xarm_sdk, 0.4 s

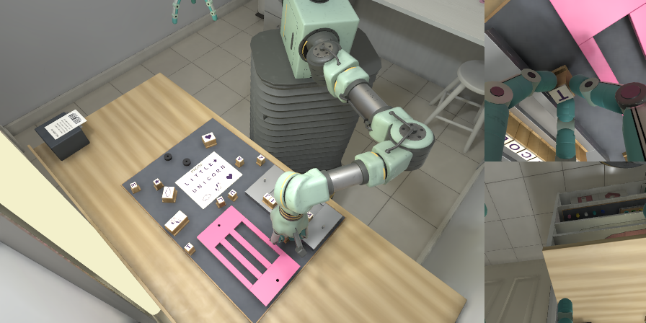R 423 -158 236, 0 0 -100, 0 100 0, 142, tips 0 -82 147, 71 41 147, -71 41 147. L 233 647 48, 0 0 -100, 82 57 0, 15, tips 0 13 146, 16 -8 146, -14 -7 147. Base. Camera 383 967 882, -6 -57 -82, -99 13 -1
right.set_servo_cartesian([423.0, -157.7, 236.1, -179.9, -0.1, -180.0])
right.set_gripper_position(850)
right.move_thumb(0.0, -81.8, 146.7)
right.move_index(70.7, 40.8, 146.7)
right.move_middle(-70.7, 40.8, 146.7)
left.set_servo_cartesian([232.7, 647.4, 48.1, -179.8, 0.1, 124.8])
left.set_gripper_position(92)
left.move_thumb(0.0, 13.1, 145.6)
left.move_index(16.0, -8.5, 146.4)
left.move_middle(-14.1, -7.4, 146.7)
base.move(0.0, 0.0, 0.0)

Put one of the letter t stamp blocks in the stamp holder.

right.set_servo_cartesian([423.2, -157.9, 236.0, -180.0, -0.1, -180.0])
left.set_servo_cartesian([230.6, 617.1, 84.9, -179.6, 0.8, 159.6])
left.set_gripper_position(2)
left.move_thumb(0.0, 10.8, 144.4)
left.move_index(8.9, -6.4, 143.3)
left.move_middle(-7.5, -5.3, 144.1)
